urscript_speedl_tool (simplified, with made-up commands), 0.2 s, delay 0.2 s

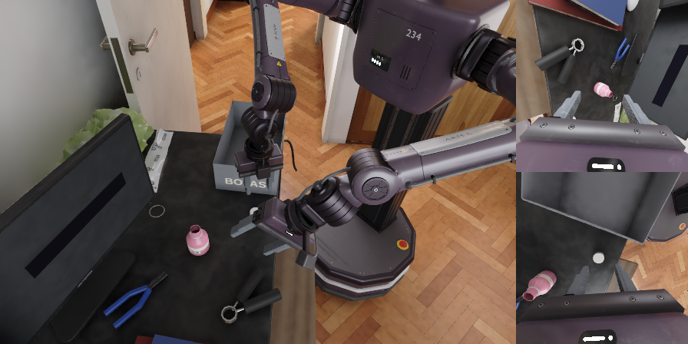R 6 703 611, 0 100 0, 96 0 29, 48. L -6 623 397, -65 75 11, -75 -66 7, 78. Camera 813, 1 73 69, 100 -1 0

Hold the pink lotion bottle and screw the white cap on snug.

right: speedl(in_tool([-0.012, -0.013, 0.031, 0.00, -0.03, -0.03]), a=5)
right: rq_move(145)
left: speedl(in_tool([0.000, -0.004, 0.119, -0.42, 0.22, 1.49]), a=5)
left: rq_move(74)
